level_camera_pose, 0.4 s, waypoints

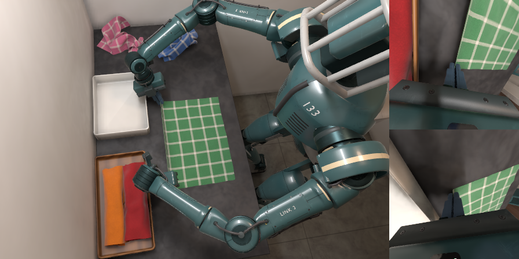R -75 1036 595, 36 91 -18, 92 -33 19, 2. L -25 1035 260, 30 94 14, 94 -32 13, 2. Camera 1063, 5 91 42, 100 -6 0
R481759399536591482592467519002 L494759315530594514594468513002

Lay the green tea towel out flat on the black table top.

R481759399536592482593467519000 L493759315530594514594468514000
